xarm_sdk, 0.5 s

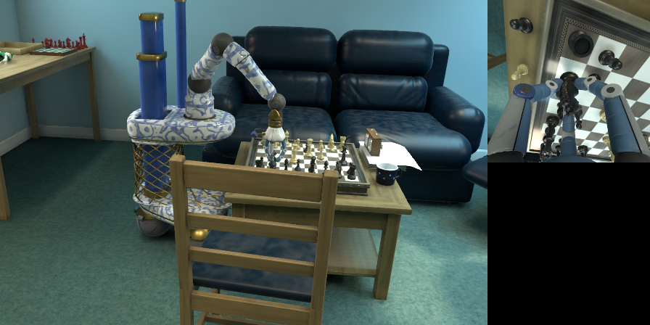R 436 -286 120, 0 0 -100, 22 98 0, 20, tips 0 -17 146, 16 9 146, -16 9 146. Base. Camera 471 -2176 839, -8 93 -36, 99 10 3
arm.set_servo_cartesian([435.7, -286.0, 120.0, 179.8, -0.2, 167.4])
arm.set_gripper_position(118)
arm.move_thumb(0.0, -17.2, 146.1)
arm.move_index(16.0, 9.0, 146.2)
arm.move_middle(-15.9, 8.6, 146.3)
base.move(0.0, 0.0, 0.0)

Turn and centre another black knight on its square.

arm.set_servo_cartesian([437.2, -284.2, 101.8, 179.7, -0.1, 182.3])
arm.set_gripper_position(28)
arm.move_thumb(0.0, -10.1, 142.8)
arm.move_index(6.9, 3.9, 142.2)
arm.move_middle(-5.6, 3.4, 141.2)
base.move(0.2, 0.1, 0.0)
